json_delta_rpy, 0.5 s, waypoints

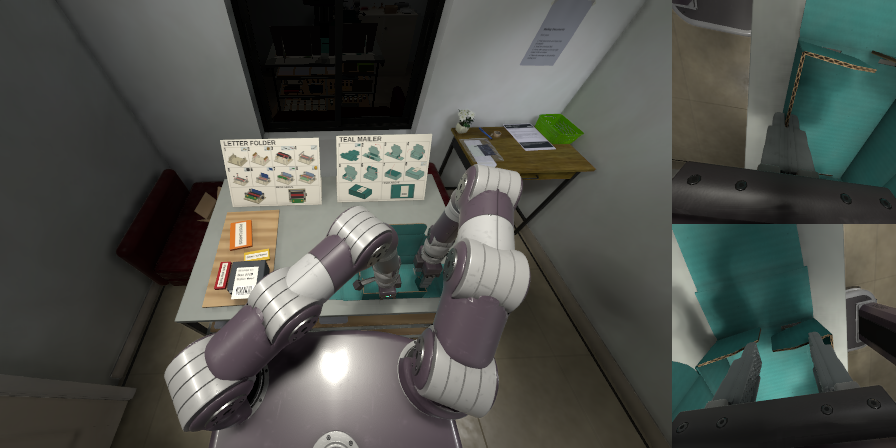R 377 -322 70, -10 0 -99, -99 3 10, 54. L 325 -184 58, 1 -14 -99, 100 0 1, 3. Base. Camera 15 -4 869, 61 -2 -80, -4 -100 0

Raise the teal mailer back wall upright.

{"right": {"position": {"x": -0.1, "y": 0.5, "z": -7.3}, "rotation": {"roll": 0.3, "pitch": -0.1, "yaw": 0.1}}, "left": {"position": {"x": 0.3, "y": -1.0, "z": -0.9}, "rotation": {"roll": 0.1, "pitch": 0.2, "yaw": -0.1}, "grip": 0.31}}
